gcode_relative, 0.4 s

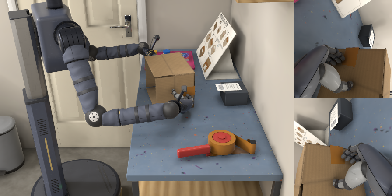R 521 -342 93, 19 98 0, 85 -17 -50, 60, tips 15 9 125, 21 84 125, 4 83 125, -12 85 121, -27 87 109. L 574 -51 93, -19 -98 0, -75 14 64, 60, tips 15 -9 124, 21 -84 125, 4 -84 125, -13 -85 122, -27 -84 111. Base. Camera -129 -1658 889, 30 82 -49, 93 -36 -4

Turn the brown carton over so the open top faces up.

T1 G91 G1 X-0.2 Y4.1 Z13.2 A1.7 B8.0 C0.5 S60.0
T1 M100 (middle) -1.0 1.5 0.1
T2 G91 G1 X-1.9 Y-2.4 Z13.4 A1.6 B7.9 C0.3 S59.4
T2 M100 (thumb) 0.1 0.9 0.4
